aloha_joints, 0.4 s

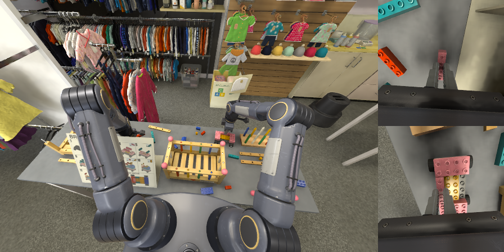R joints 1 58 4 73 -30 53 -63, 585 -185 68, 0 -1 -100, -99 12 0, 9. L joints 9 45 -27 98 2 31 63, 438 395 32, 0 0 -100, -100 -5 0, 9. Torso joints 541. Base. Camera 49 8 769, 62 6 -78, 10 -100 0
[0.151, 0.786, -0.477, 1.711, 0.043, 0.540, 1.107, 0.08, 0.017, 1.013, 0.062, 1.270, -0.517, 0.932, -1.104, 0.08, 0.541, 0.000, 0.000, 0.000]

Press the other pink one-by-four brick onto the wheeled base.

[0.151, 0.786, -0.478, 1.711, 0.043, 0.540, 1.107, 0.00, 0.015, 1.017, 0.064, 1.255, -0.514, 0.950, -1.108, 0.00, 0.541, 0.000, 0.000, 0.000]
